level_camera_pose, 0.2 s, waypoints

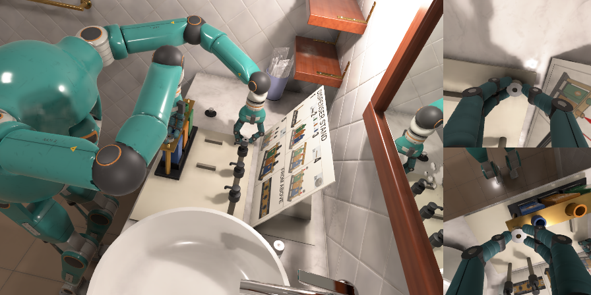R -75 602 679, 1 100 2, 44 -3 90, 17, tips 0 -17 146, 12 16 146, -12 18 147. L 185 748 863, 1 100 -1, 100 -1 -6, 15, tips 0 15 144, 12 -16 146, -12 -18 147. Base. Camera 773, 8 68 73, 99 -12 0
R481650420501600502544497590017t500500500i500500500m500500500 L546687466501600499600499494015t500500500i500500500m500500500 B500500500

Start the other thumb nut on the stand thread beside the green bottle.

R481650420501600503544497590002t500508497i500493498m500493498 L546687466501600499600499494000t500472484i500524489m500528487
